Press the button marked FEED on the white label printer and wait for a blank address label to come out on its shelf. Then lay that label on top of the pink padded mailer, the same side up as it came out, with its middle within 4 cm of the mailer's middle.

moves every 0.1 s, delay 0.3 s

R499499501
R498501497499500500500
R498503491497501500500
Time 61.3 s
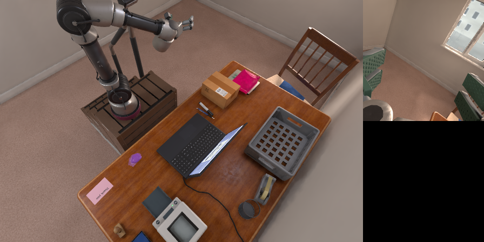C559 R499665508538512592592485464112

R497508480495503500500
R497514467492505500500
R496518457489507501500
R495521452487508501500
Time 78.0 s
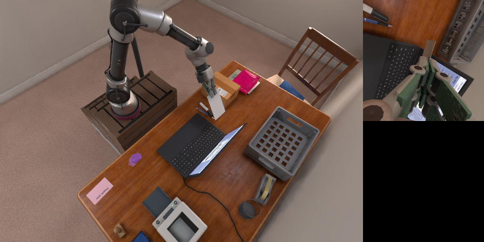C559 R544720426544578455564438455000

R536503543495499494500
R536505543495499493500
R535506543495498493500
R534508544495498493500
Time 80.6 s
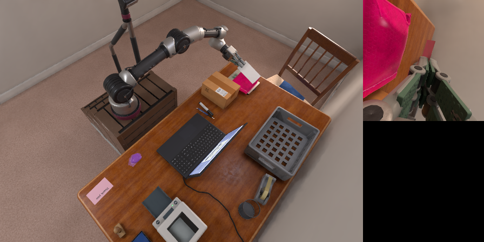C559 R601747509574532441524405478000

R502512499497500496500
R504524499494500494500
R505532499492499492500
R504530499493499492500
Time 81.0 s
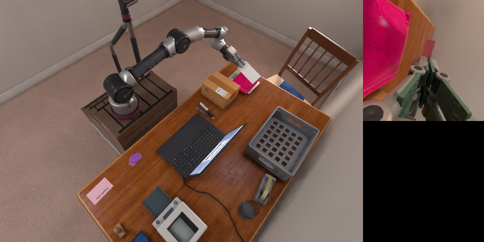C559 R601747509574532441523405478000

R502522500495499494500
R500515500
R499511500499500499500
hold
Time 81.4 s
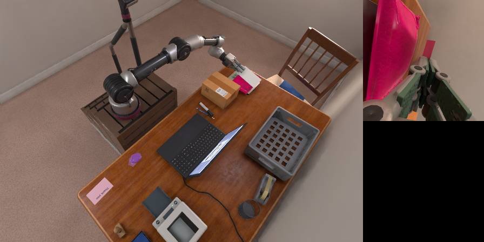C559 R604760508577519439514402487000

hold
hold
R499499500
hold
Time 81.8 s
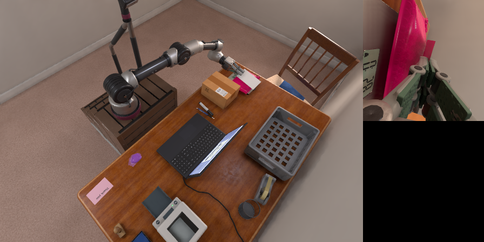C559 R604765508577516438511401489000

hold
hold
hold
R498498500
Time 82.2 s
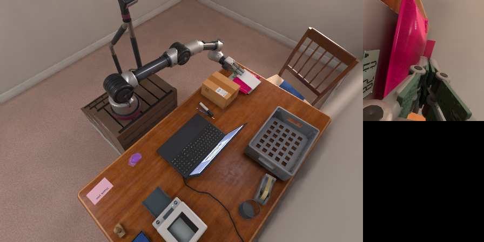C559 R604766508577516438511401489000

R498498501
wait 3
R499498500500500500510
R499498500500500500507
hold
hold
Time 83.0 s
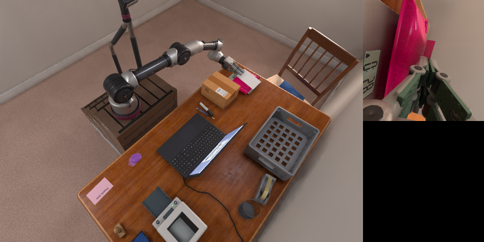C559 R604766508577516438511401489000

hold
hold
R496498501
R492499504
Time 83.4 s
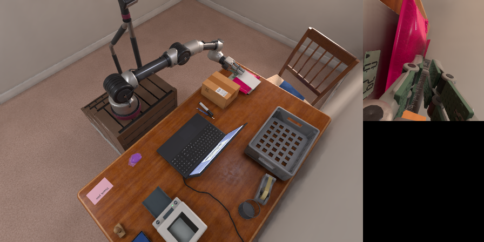C559 R604766508577516438512401489013

R487500510
R481501515
R476495518501500501517
R475484519504500505500
R478472516507500509540
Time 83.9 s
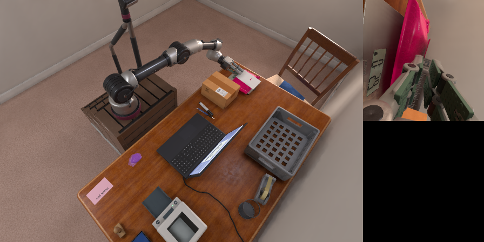C559 R602766510577516438512401489013

R482465513509500512540
R486464510509501513540
R489467508509501512540
R492474505507500510540
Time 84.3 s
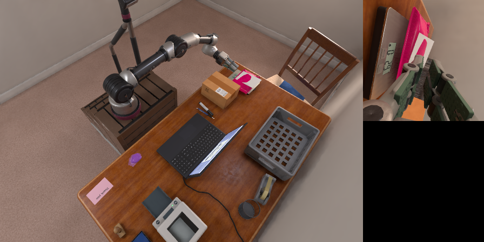C559 R592761518576524440518403484013

R494481503505500507524
R496489502503500504500
hold
hold
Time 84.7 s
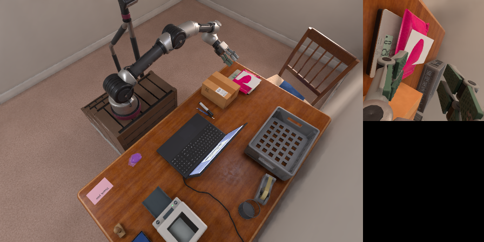C559 R587749522571543444534410473069

hold
hold
hold
hold
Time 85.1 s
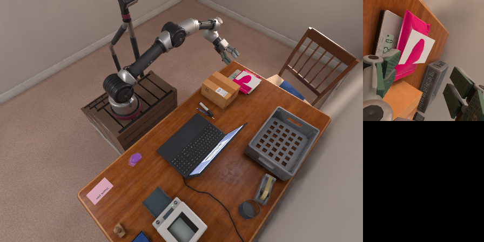C559 R587746523569547445537412471080

hold
hold
hold
hold
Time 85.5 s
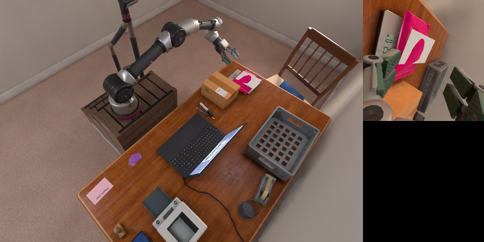C559 R587746522569547445537412471080

hold
hold
hold
hold
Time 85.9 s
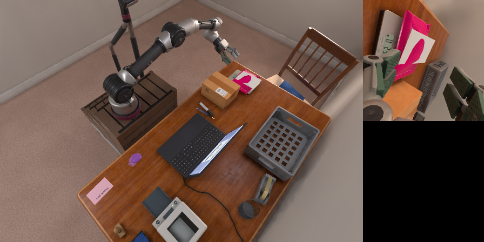C559 R587746522569547445537412471080

hold
hold
hold
hold
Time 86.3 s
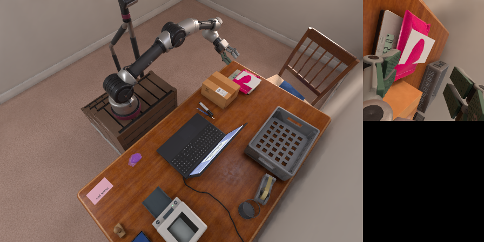C559 R587746522569547445537412471080

hold
hold
hold
hold
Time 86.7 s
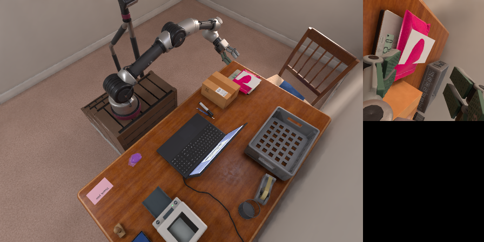C559 R587746522569547445537412471080

done
